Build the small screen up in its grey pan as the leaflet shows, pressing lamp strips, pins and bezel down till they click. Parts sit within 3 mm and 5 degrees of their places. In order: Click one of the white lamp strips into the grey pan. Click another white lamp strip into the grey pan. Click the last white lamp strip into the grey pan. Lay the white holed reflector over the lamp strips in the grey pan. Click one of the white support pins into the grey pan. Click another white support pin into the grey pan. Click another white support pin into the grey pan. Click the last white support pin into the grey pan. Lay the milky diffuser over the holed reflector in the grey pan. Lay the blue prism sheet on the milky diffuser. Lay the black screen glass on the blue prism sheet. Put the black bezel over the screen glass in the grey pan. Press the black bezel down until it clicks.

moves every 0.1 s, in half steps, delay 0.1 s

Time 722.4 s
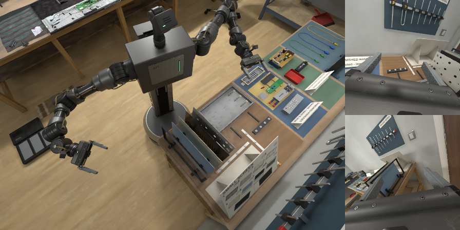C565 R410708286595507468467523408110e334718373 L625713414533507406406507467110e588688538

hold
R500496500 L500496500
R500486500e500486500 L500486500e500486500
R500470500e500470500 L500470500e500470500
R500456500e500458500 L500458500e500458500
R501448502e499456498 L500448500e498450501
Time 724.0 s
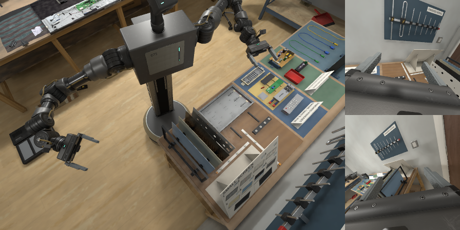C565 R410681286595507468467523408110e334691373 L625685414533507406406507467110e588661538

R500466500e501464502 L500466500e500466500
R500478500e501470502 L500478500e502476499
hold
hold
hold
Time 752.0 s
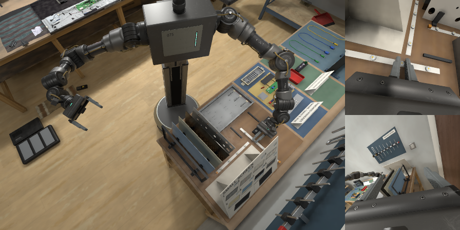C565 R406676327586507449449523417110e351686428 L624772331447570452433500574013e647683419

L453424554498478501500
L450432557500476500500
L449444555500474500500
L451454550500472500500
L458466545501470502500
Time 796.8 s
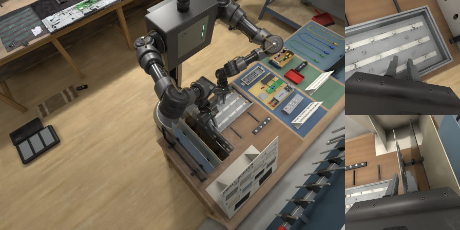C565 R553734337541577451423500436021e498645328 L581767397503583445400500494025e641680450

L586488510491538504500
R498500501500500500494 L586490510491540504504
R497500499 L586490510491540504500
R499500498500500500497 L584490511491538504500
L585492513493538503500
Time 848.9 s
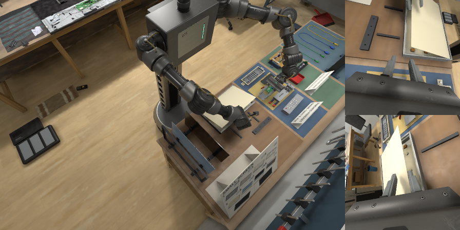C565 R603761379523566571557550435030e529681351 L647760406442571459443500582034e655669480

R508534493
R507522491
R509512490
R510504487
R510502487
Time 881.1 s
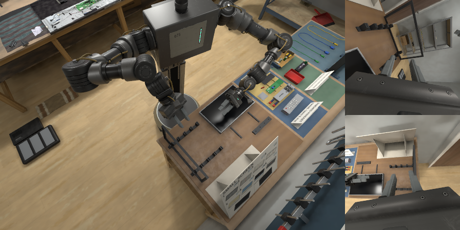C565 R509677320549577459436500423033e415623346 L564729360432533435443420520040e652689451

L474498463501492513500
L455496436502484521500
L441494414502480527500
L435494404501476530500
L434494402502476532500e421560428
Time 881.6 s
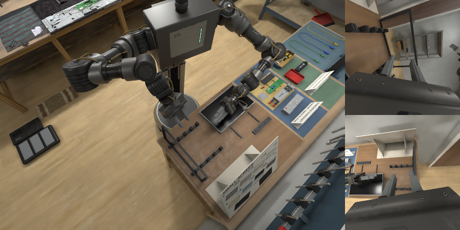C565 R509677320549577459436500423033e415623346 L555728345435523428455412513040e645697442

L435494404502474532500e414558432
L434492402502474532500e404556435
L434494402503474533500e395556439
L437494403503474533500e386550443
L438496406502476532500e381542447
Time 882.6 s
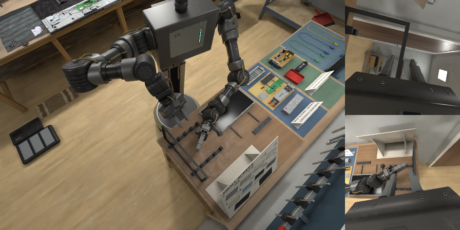C565 R509677320549577459436500423033e415623345 L525725302461500408500400500040e594718413

hold
hold
hold
L495500493500500500496
L492500486
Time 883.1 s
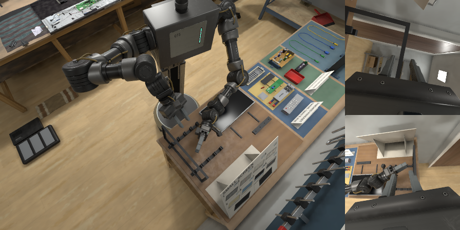C565 R509677320549577459436500423033e415623345 L525726301461500408500400500040e593718413

L488498475500500500494
L484500466500500500494
L483500464
L485500467500500500496
L488498475
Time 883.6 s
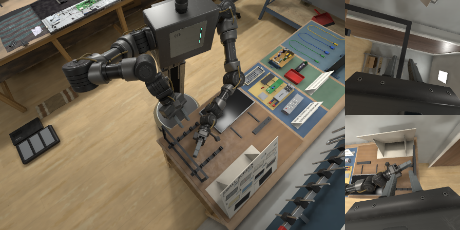C565 R509677320549577459436500423033e415623345 L522726293461500408500400500026e585715408

L492498481
L498500490
hold
hold
L500500500500500500494
hold
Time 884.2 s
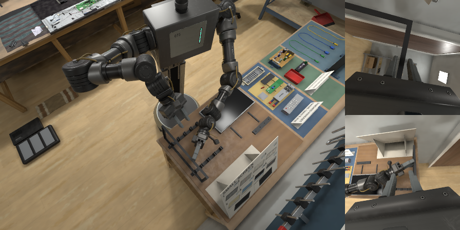C565 R509677320549577459436500423033e415623345 L520726290461500408500400500026e582714406

hold
L501500502500500500494
hold
L501500502500500500494
hold
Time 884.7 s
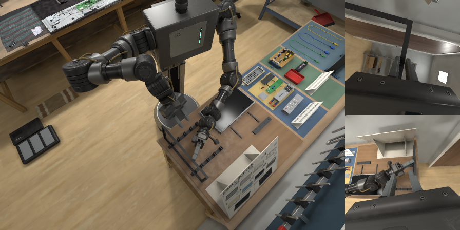C565 R509677320549577459436500423033e415623345 L520726290461500408500400500013e582714406

L500500500500500500495
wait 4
L500484500
L500466500
L500438500
L501420502500502500500
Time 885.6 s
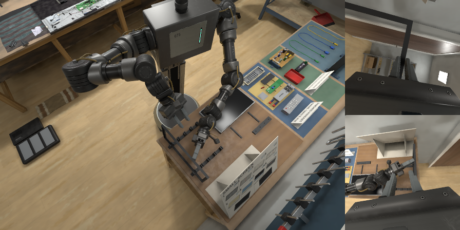C565 R509677320549577459436500423033e415623345 L520719290461500408500400500013e584712405

L502416510498504496500
L506426519499506492500
L507442534499510487500e562466498
L513458547500514483500e573464505
L518476560496520476500
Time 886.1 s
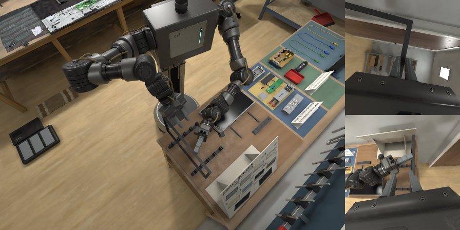C565 R509677320549577459436500423033e415624346 L522702297455504411490400501013e598703404

L519488568497522471500
L521496572499524470500
L519498574498524468500
L520498576498526468500
L520498576498526468500
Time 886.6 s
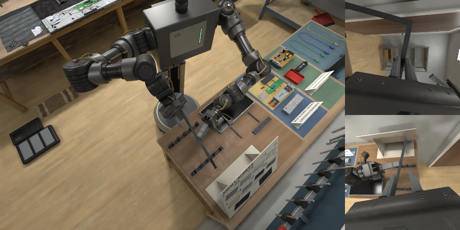C565 R509677320549577459436500423033e415624346 L527700313442514420467406507013e615696409

L520498576498524468500
L520498576498524468500
L522498575498524468500
L522498575500526468500
L522498575500524468500e541432522
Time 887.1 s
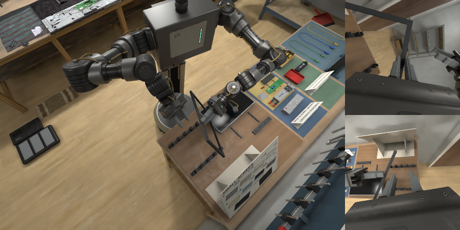C565 R509677320549577459436500423033e415624346 L533700335432533435443420520013e632679416

L522498575498524468500e534432521
L522502575498524468500
L524508574500526468500
L526516574501524470500
L525526572499524470500
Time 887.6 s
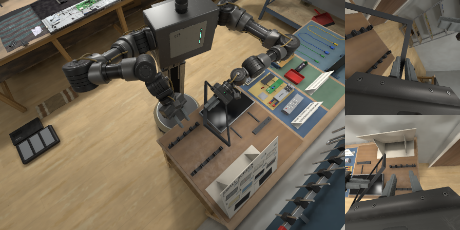C565 R509677320549577459436500423033e415624346 L539700352431549447430437533013e640667421

L523536573499524470500
L524548570499522470500
L523558568499522470500
L523568566499522472500
L523580566499520472500e506508509
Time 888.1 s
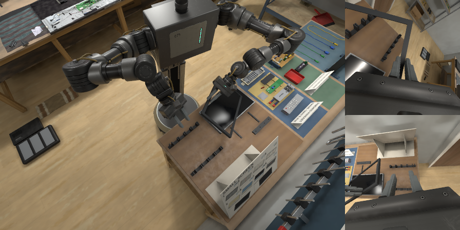C565 R509677320549577459436500423033e415624346 L546714372438567461424460551013e645662427

L525590566499520472500e505516507
L524594564498520473500
L526596563498520473500
L526596563499520472500
L526596563499520472500
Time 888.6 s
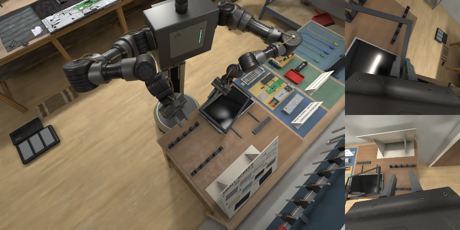C565 R509677320549577459436500423033e415624346 L552738389449581469427479565013e645670429

L523592562498518473500
L522584558498518475500e491538499
L517564543499514481500
L511542528499508487500
L506520515
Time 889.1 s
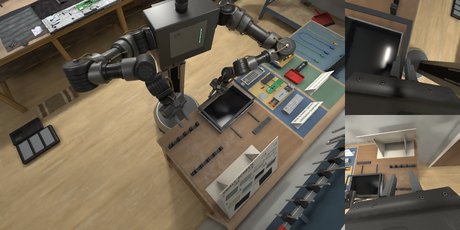C565 R509677320549577459436500423033e415623346 L557757402461589474434493575013e644680430

hold
L500500500501500497500
hold
hold
hold
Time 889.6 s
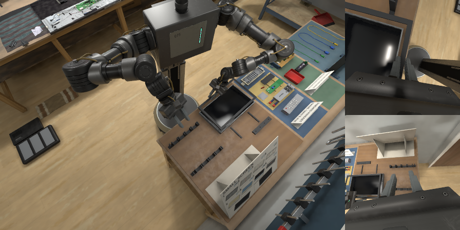C565 R509677320549577459436500423033e415623346 L557758402463589475434494575013e643680429

L505502496498500501500
L511506491497500503500
L517514489495500504500
L520518485495500504500
L515520489497500503500
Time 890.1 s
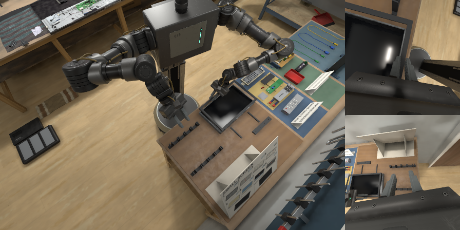C565 R509677320549577459436500423033e415623346 L560760400461588473435494576013e645682434

L508518493
L503518497498500501500
L499514498
L496510502
L494504500499500498500
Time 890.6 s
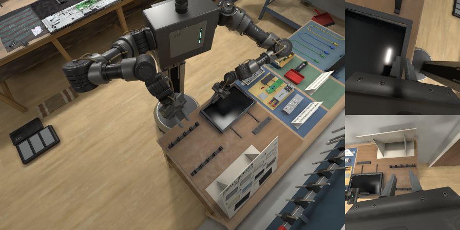C565 R509677320549577459436500423033e415623346 L561765399459587472435494576013e647687439

L492502501
L492502501
L494504500501500497500
L496506500503500497500
L498510501502502495500
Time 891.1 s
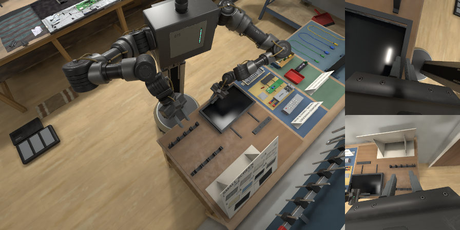C565 R509677320549577459436500423033e415623346 L559766399460588473435494576013e645688436

L498512501500502496500
L500512500498500494500
L500512500496500495500
L501512502496500495500
L501510502497500497500
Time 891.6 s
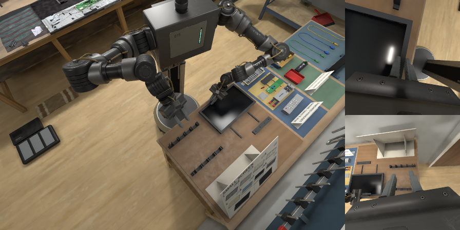C565 R509677320549577459436500423033e415623346 L559769399464589472435498576013e643689434

L500506500497500497500
hold
hold
R507512506
R517530515500498500497 L500500500500500500510
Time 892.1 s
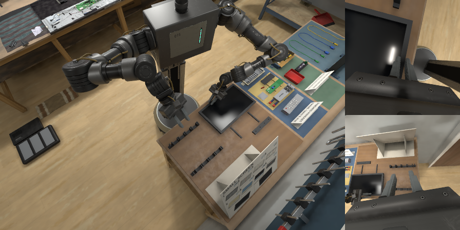C565 R509677320549577459436500423033e415623346 L559770399465589470435500576013e643691435

R530554527500494500500 L500500500500500500509
R542572535500492500496 L503494501
R547584541500492500500 L512472504498496501500
R550586542500494500496 L530450509498490501494
R548584543500494500500e569536472 L561454518494482502500
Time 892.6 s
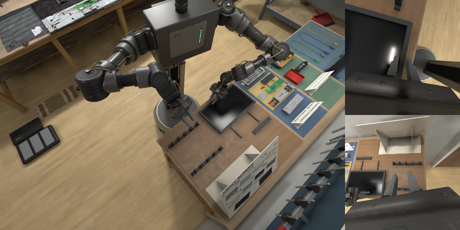C565 R520696329551577462440500420022e427631338 L562765400466588468432500574016e646687436

R549586545500492500497e569542474 L587470527491474506494
R549586547500492500500e572552475 L605484535490468506500
R551584546500492500496e573558479 L609490535490466506496
R550586544500492500500e573564483 L611498535491466506500
R547588541499492498496e573568488 L609502533490466506497
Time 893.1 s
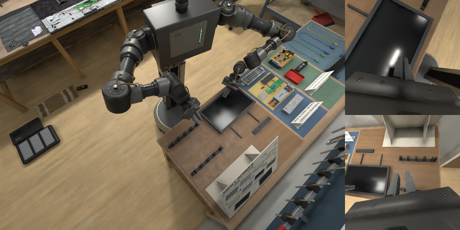C565 R533719341553577465446500416015e447645332 L588760408472584453415501552002e659682473

R544586540499492498500e563574491 L608504532489466505500
R545586542500492500500 L607508534489466505500
R548584543500492500500 L604510533489468505500
R548586543500492500496 L599514531491470506500
R548586543500494500500 L576512523493476503500
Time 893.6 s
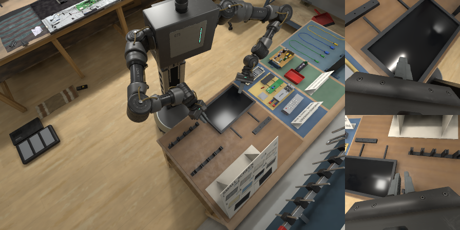C565 R545739351556577469451500413005e460661332 L613762416484578440404501528000e659677499

R547584541499494498497 L547508513496484502500
R544582538499492498500e535578522 L520504507498492501500
R540574535500492500500
R530554527
R520534518
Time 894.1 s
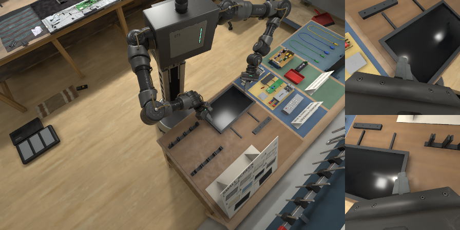C565 R557762361557577472457499410000e472684337 L622764418489577437402500518000e658674507

R510516509501498497500
hold
hold
hold
hold
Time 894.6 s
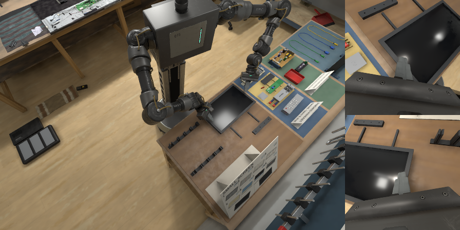C565 R558764362558577473457500410000e473687338 L622764418489577437402500518000e658674507

R500504500 L500504500
R500510500 L500510500
R499518498 L500516500
R499522498 L498520501
R499522498 L498522501
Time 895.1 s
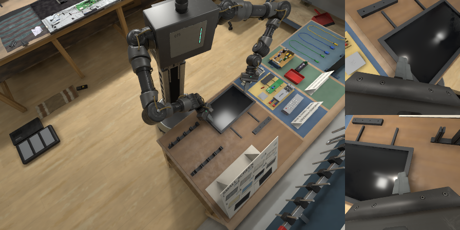C565 R558766362558577473457500410000e472688338 L622766418489577437402500518000e658675506

R500520500 L500520500
R500518500 L500518500
R498518501 L500516500
R498520501 L500518500
hold
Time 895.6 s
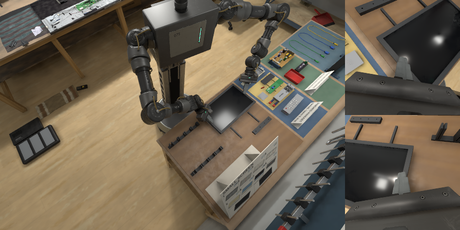C565 R558769362559575472457500410000e471691339 L622769418489576436402501518000e658677505

R500508500 L500506500
R498496501 L500494500
R499482503 L500480500
R499470503 L500468500
R499470503 L499472503
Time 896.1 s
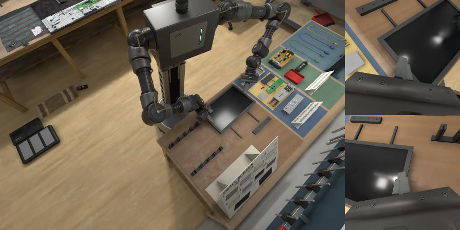C565 R558767362558576473457500410000e471690339 L622767418489577437402500518000e658676506

R498482501 L500482500
R500492500
R502498499
L500500500
hold
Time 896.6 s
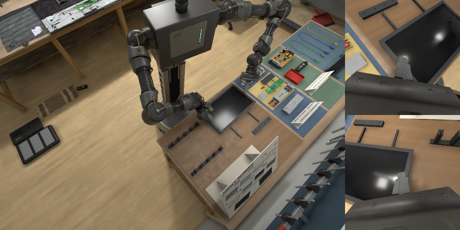C565 R558764362558577473457500410000e472687338 L622764418489577437402500518000e658674507

hold
hold
R495490498500500500508 L503490503500500500510
R490476496500500500523 L510476504500500500523
R481454490 L518454508
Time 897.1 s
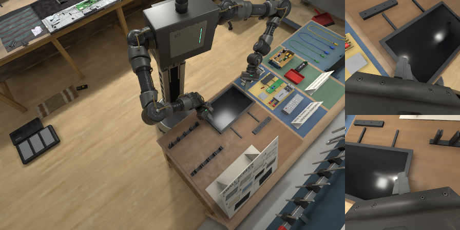C565 R557762362558577473457500410000e472687338 L623762419489577437402500518006e658674508

R473438487498500501538 L525436514500500500527
R470428484 L528428517
R470424484500500500524e487422484 L530426516500500500518
R471428486e484426487 L529428514
R473436487501500502506e485432491 L526436511500500500505
